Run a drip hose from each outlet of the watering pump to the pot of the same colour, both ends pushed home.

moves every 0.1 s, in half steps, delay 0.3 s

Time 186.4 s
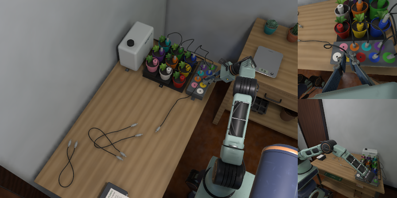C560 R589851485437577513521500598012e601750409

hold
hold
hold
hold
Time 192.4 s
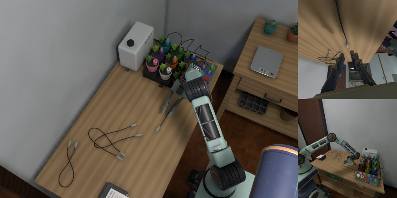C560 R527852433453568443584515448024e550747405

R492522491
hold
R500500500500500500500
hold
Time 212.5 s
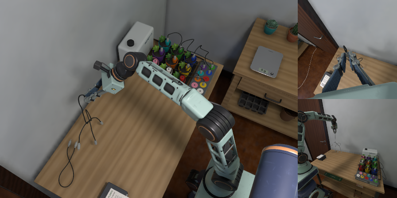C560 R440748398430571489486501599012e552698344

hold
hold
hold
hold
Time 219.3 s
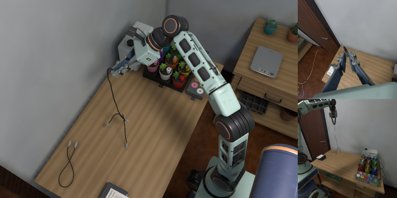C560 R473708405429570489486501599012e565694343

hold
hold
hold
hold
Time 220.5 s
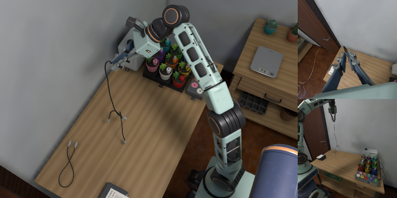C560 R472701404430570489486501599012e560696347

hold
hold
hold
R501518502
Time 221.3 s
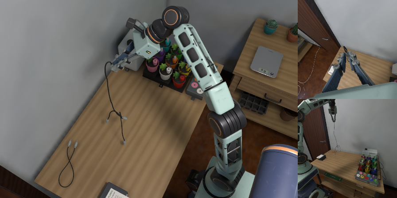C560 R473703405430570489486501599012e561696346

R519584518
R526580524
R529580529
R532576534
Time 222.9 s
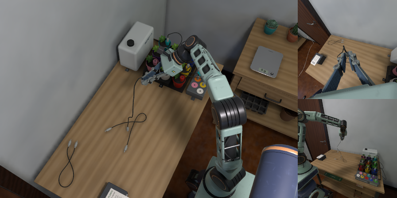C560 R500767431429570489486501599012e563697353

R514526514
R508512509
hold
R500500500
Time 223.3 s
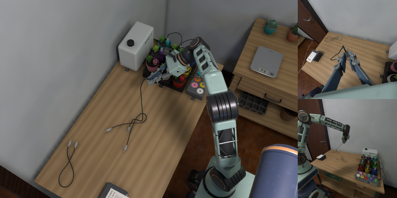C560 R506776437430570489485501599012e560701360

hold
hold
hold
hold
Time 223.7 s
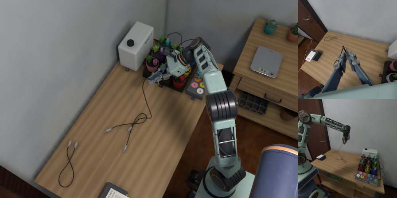C560 R506777438430571489486501599012e559701361

hold
hold
hold
hold
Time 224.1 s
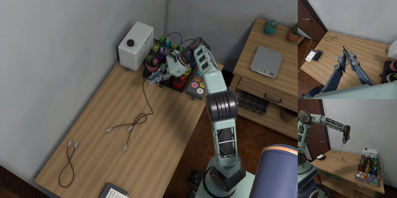C560 R506777438430571489486501599012e559701361

hold
hold
hold
hold
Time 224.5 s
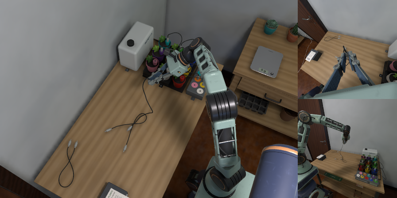C560 R506777438430571489486501599012e559701361

hold
hold
hold
hold
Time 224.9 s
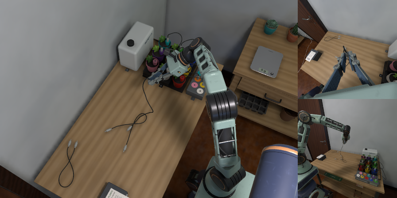C560 R506777438430571489486501599012e559701361

hold
hold
hold
hold
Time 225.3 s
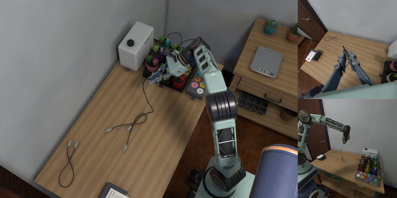C560 R506777438430571489486501599012e559701361

hold
hold
R506474501500496500500
R512448504501490497500
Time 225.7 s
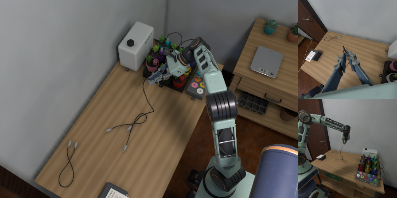C560 R506777438430571489486501599012e559701361

R528436505507474496500
R543440507513460498500
R556452511525452505500
R563472508536450510500
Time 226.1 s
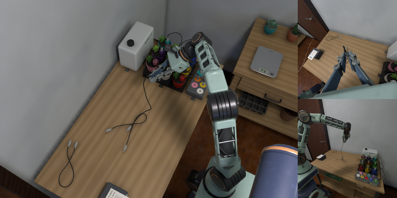C560 R508770438432572486480500598012e560701362

R578510508542456513500
R590552509541468514500
R590588509534484511500
R580608509526496509500
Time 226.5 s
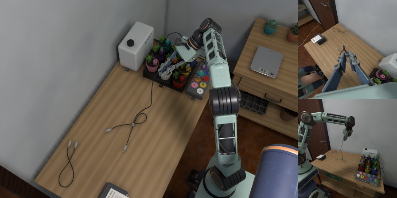C560 R521761440436574479448479583012e562703367

R572618507518504505500
R569618509508508502500e505518535
R563608508503508498500e509522542
R555600506499508496500e544518538
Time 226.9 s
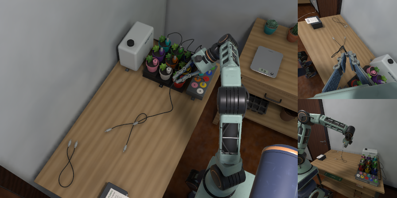C560 R539781441431571489444456570012e569702367

R556596508498510494500e579516531
R565602514498514494500e592522532
R571604523497520495500e587532540
R577600535493526497500e576544545
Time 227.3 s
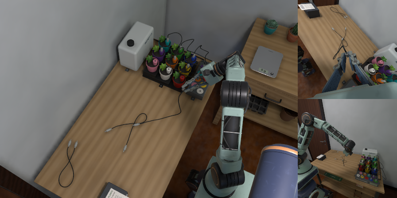C560 R552804443431572495448455573012e574706376

R582592546491532501500e562554550
R584582557489540505500e555562553
R585568569483544507500
R582552575475546510500
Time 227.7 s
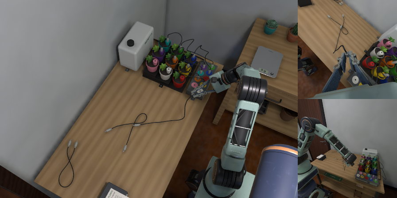C560 R565824447432573501457459580012e593713385

R579544582469550511500
R575536582466552511500
R569532589464556507500
R561532594467556505500
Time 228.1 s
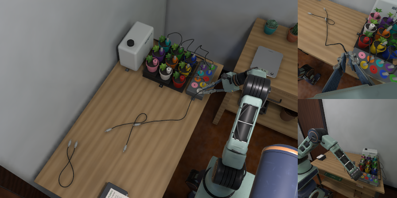C560 R586840463430570513491473596012e604729397

R539530590476550504500
R509524581489542502500
R481516566500530500500
R464506543
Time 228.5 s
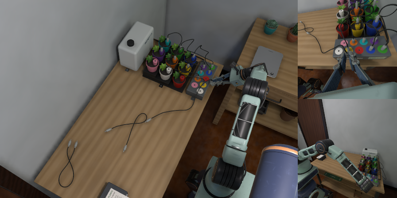C560 R600848482432570522530499595012e610746405

R465500523502504499500
R480498509
hold
hold
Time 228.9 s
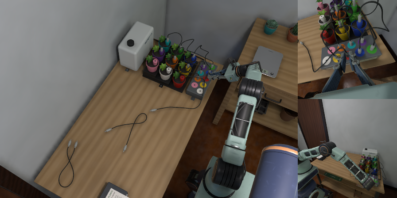C560 R597851494437570532546501589012e607752408

hold
hold
hold
R498500501
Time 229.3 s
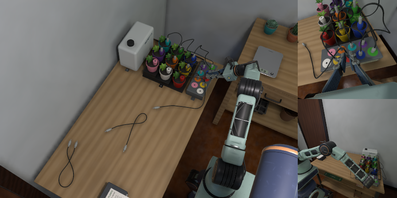C560 R595851495437570532546501589012e606751408

hold
hold
hold
R500504500
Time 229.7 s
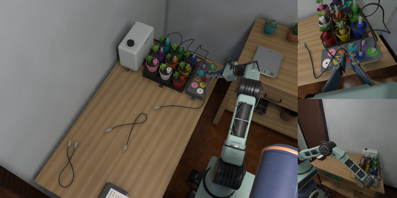C560 R595851495437570532546501589012e606751408

R500510500499500503500
R500512500
R500510500
R500510500
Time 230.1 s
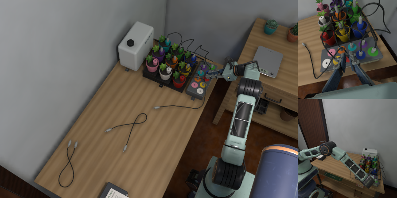C560 R595851495437570532546501589012e606751409

R500514500
R502522499498500497500
R501532497495500496500
R501542494494500494500
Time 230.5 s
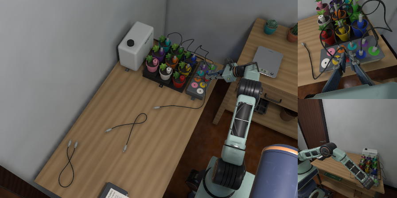C560 R595854495436570532546501589012e607754409

R501552494494500494500
R501554494493500493500
R501552494
R500552493
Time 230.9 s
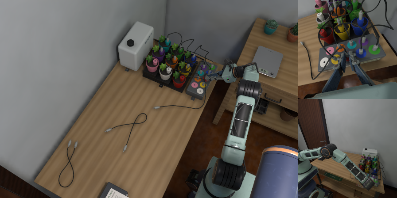C560 R595856495436570532546502589012e607756410

R501544494e484512508
R499520498498502497500e488498503
R498496501500502500500
R498492501501500502500
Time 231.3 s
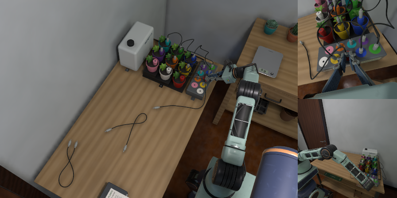C560 R595857495436570531546502589012e607758410

R498490501
hold
hold
R498494501501500502512
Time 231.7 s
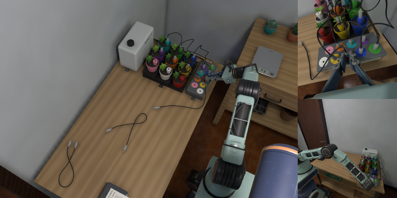C560 R595857495436570532546502589012e607756410

R498498501
R502502499
R504506495
R518480491496504501500
R530452484488508503500
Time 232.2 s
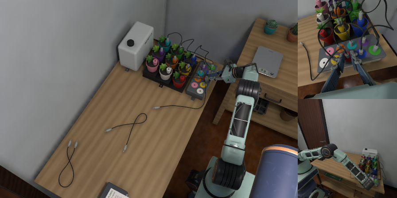C560 R595856495436570532546502589024e606756410

R533418480477516508500
R524396482464526515500
R506388484456534517500
R486400486450536519500
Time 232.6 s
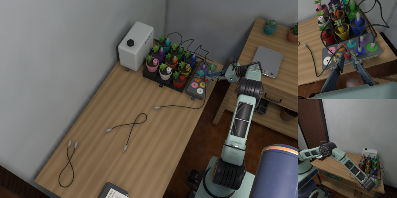C560 R599850493436570531550508586024e607753409

R463424481446538517500
R444448475445538518500
R430468467446538517500
R422484463445540515500
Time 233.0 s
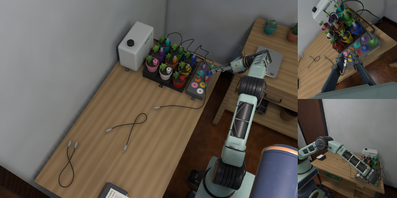C560 R599827489434571524566541563024e605742405

R414496459446538512500e442472493
R409504455445538511500
R409514455446536510500
R408520453446538510500
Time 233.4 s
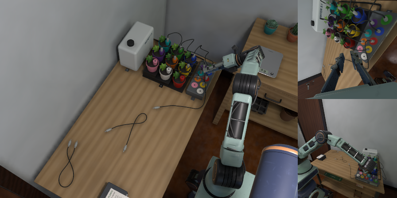C560 R583821482431571515572566520024e596734402

R409526455447538507500
R416532458446536505500
R420542460446536505500
R423552460445536504500
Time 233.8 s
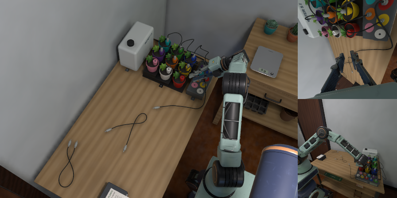C560 R563824472429570507566570472024e584729400

R429560463445534504500
R435572464443536502500
R440584468444536499500
R445584472448534498500
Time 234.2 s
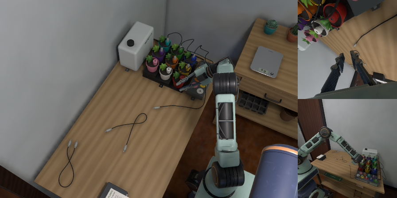C560 R546834464427568498550552430024e575730401

R452578475455528497500
R459566482464522497500
R468554488474518498500e477542516
R478540493484512498500
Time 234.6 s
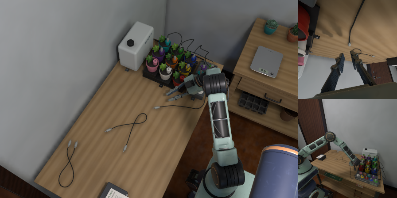C560 R533852457425565489529517406024e568740407

R488520496
R497506499497502499500
R500500500
hold
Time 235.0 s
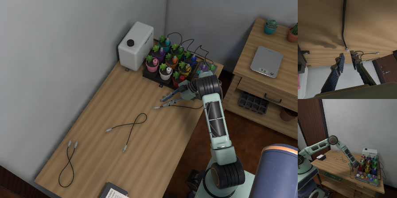C560 R527862455424564486518500402024e563749410

R497502499
R489508498
R479518495501500502500
R473522496
R473522496499502503500
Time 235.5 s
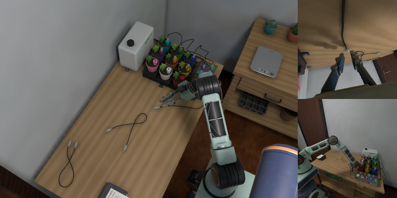C560 R526862455424564486518500402024e563750411

R475520495
R479520495
R482514498
R486510497
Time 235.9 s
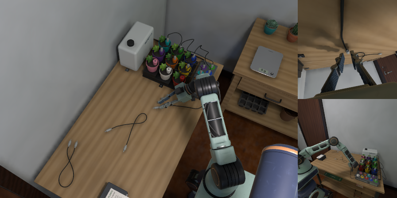C560 R521867454423563487517500401024e561753411

hold
R499502498
hold
R500502500500500500476
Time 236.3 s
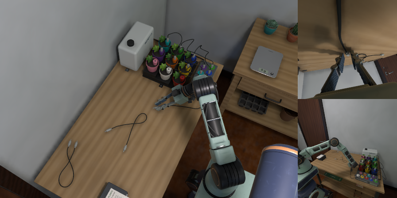C560 R517870453423563487517500401024e560755412

hold
hold
hold
hold
hold
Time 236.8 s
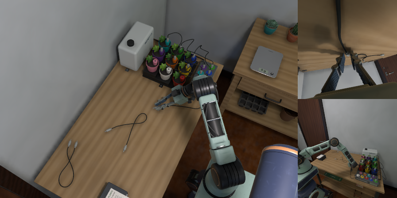C560 R517870453423563487517500401016e560755412

hold
hold
R501472502505498497500
R505438504513496494500
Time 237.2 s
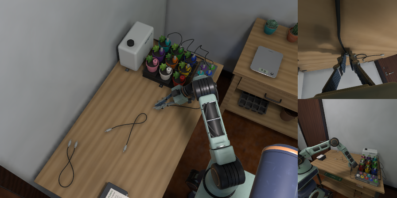C560 R517870453423563487517500401012e560755412

R518400512523492487500
R532384519529490483500
R541374525533488480500
R544374526533486480500e493404425
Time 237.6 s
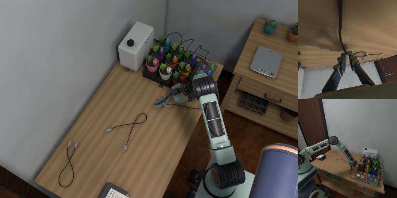C560 R518864454425565489518504402012e559748409

R544378526532486479500
R542380527530484477500
R545380528531484474500
R546378529531484474500
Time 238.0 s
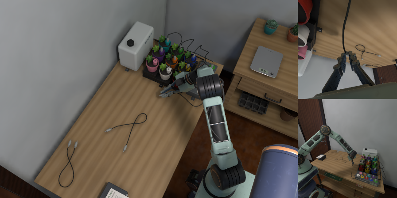C560 R526838458435576500528524407012e558725394

R545378528531484474500
R546382529530484473500
R547386534529482471500
R548396543530480470500
